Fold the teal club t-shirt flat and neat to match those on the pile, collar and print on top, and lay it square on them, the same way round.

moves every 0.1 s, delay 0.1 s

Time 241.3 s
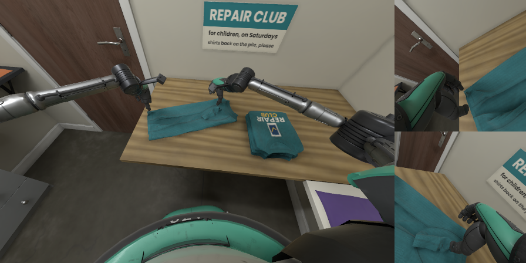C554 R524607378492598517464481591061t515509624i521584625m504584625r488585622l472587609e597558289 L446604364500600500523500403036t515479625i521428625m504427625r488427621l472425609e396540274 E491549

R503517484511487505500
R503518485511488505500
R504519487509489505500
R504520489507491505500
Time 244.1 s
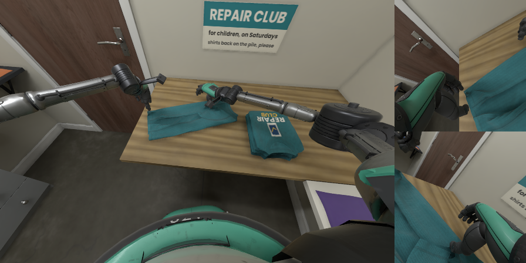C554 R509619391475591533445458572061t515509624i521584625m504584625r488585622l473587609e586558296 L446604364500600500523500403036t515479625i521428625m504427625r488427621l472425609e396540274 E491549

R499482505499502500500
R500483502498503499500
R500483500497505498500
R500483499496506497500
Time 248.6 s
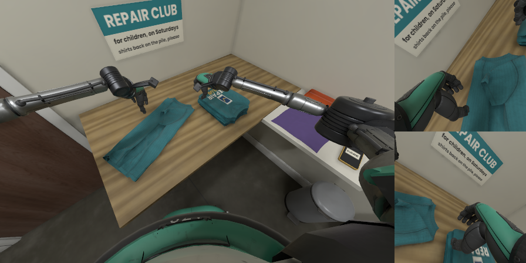C554 R504603383485596524458472586046t515517624i521577625m504577625r488577622l473581609e588555297 L442603359501600500515500401042t515482625i521425625m504425625r488424621l472422609e391540269 E491549

R480499468497506501500t500499500i500499500m500499500 L484498481500510498500
R478500466496506501500t500507500i500495500m500496500 L483498480499511498500
R476499464495507501500t499496501i500501500m500499500e491506502 L483498479499511498500
R475499462495507501500i500501500e489506503 L483499479500511498500
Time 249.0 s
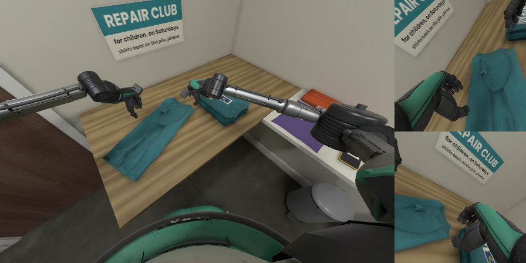C554 R496603369486597521466475591037t515522624i521573625m504575625r488576622l473578609e587558296 L436603351503600499501499400042t515482625i521425625m504424625r488424621l472422609e384539260 E491549

R474499461495507501500m500501500e486508503 L482499478500512498500
R473501459495507501500e482511503 L482499477499513497500
R472500459495508501500e478511503 L483499477499514497500
R471500459495508501500e475511504 L484500477499514497500
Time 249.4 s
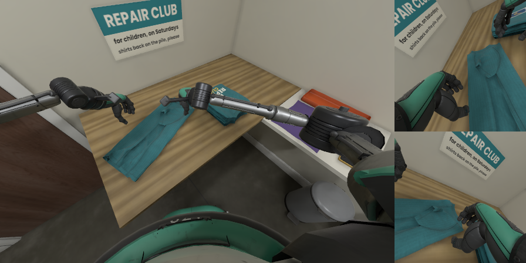C554 R486603354486598516476481595041t515519624i521575625m504575625r488576622l473578609e582561297 L429602342506600498484499401042t515482625i521425625m504424625r488424621l472422609e378537249 E491549

R471499460495508501500 L484500478500514498500
R471500460494508502500 L486500478500514498500
R471500460494508502500 L487499479500514498500
R472501460495508502500 L489500479499514498500
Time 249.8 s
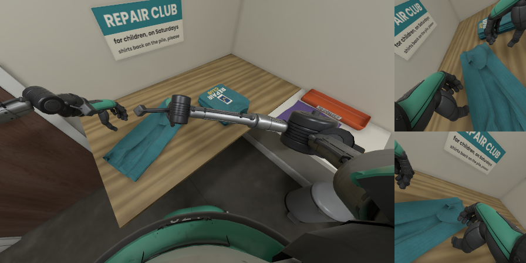C554 R474602337485598511488487598042t515519624i521575625m504575625r488576622l473578609e571566298 L423602333509600497465500406042t515482625i521425625m504424625r488424621l472422609e374535238 E491549

R472503462496508501500e465510498 L490503480499513498500
R472505464497507501500e465509497 L490505481499512498500
R472507466497506502500e466509494 L490507483499511499500
R473509467497506502500 L492508484499510499500
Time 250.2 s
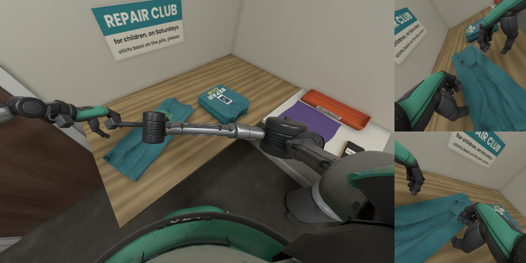C554 R463604322484598508498492600042t515519624i521575625m504575625r488576622l473578609e557571297 L418604326510599494450500414042t515482625i521425625m504424625r488424621l472422609e373535231 E491549

R475510469497506502500 L493510484499510499500
R476511471498506501500 L494511485499510499500
R477512473498506501500 L494512487499509499500
R478512475498505502500e474506489 L495512489499509499500
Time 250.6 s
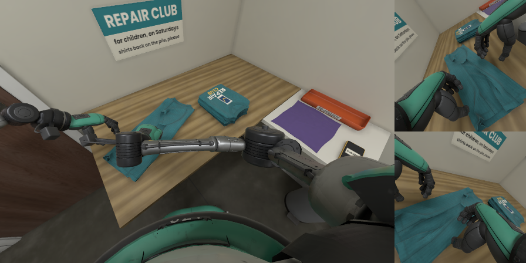C554 R452608310482598506507495600042t515519624i521575625m504575625r488576622l473578609e545576293 L415608319511599492438500421042t515482625i521425625m504424625r488424621l472422609e372535228 E491549

R480512477498505502500e477501493 L495512490499508499500
R482511480498504502500e479496496 L496511491500507500500
R484510483498504501500e480497495 L498510492500506500500
R485509485498503501500 L498509492500506500500
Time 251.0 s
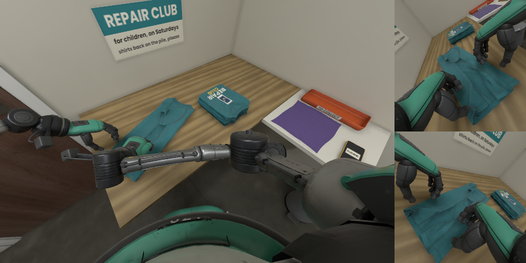C554 R444613301480598505514498599042t515519624i521575625m504575625r488576622l473578609e535576289 L413613315510599490430500428042t515482625i521425625m504424625r488424621l472422609e372536228 E491549

R487509486499503501500 L499508493499505499500
R490506489499503501500 L498506495499504499500
R494504493
L500501499500501500500
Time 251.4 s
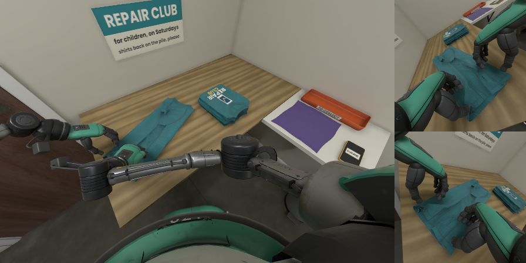C554 R440616296480598504518500598042t515519624i521575625m504575625r488576622l473578609e529577286 L413616313511599488426500433042t515482625i521425625m504424625r488424621l472422609e372536228 E491549

hold
hold
L500500500
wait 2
R501500500
hold
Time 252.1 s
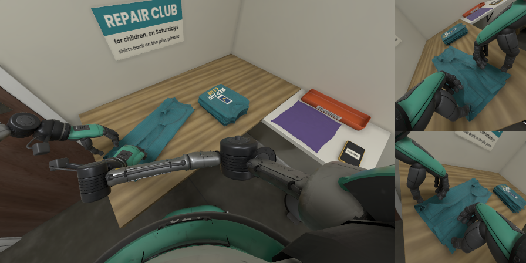C554 R439616296480598504518500598042t515519624i521575625m504575625r488576622l473578609e528577286 L413616313511599488425500433042t515482625i521425625m504424625r488424621l472422609e372537228 E491549

hold
hold
R500504500 L501504501
R500509500 L502509501500501500500
R500513501 L504514502
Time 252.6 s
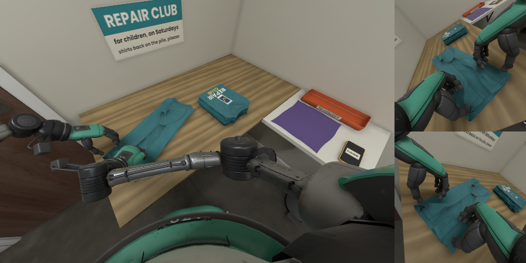C554 R439617296480598504518500598042t515519624i521575625m504575625r488576622l473578609e528578286 L413617313511599488425500433042t515482625i521425625m504424625r488424621l472422609e372537228 E491549

R500515501 L504516502500501501500
R500514501 L504515502500501501500
R501512500 L503512501
R500506499 L502507501500501500500
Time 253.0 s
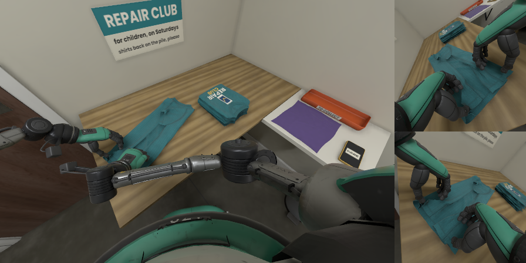C554 R439623296480598504518500598042t515519624i521575625m504575625r488576622l473578609e529579284 L414623314510599488424500435042t515482625i521425625m504424625r488424621l472422609e373539231 E491549

hold
R500500500
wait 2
R500502500 L501502500
R500506500 L501506500
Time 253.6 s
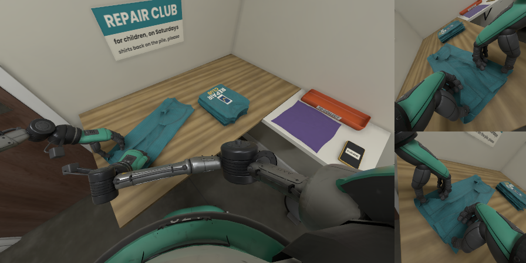C554 R439624296480598504518500598042t515519624i521575625m504575625r488576622l473578609e529580284 L415624314510599488424500435042t515482625i521425625m504424625r488424621l472422609e373540232 E491549

R500510500 L501509499
R500511500 L500510499
R500510500 L501509500
R499507500 L501507500
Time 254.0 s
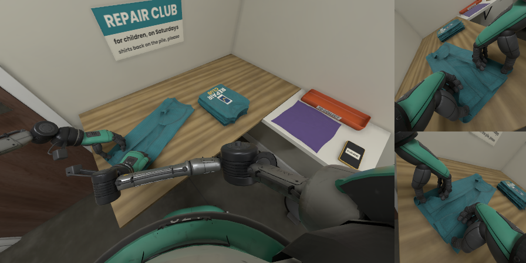C554 R439628296480598504518500598042t515519624i521575625m504575625r488576622l473578609e529581283 L415628314510599488424500435042t515482625i521425625m504424625r488424621l472422609e374541233 E491549

L500505499
L500504499500500500500
Rm499501501 Lr499500501
Rm499501502
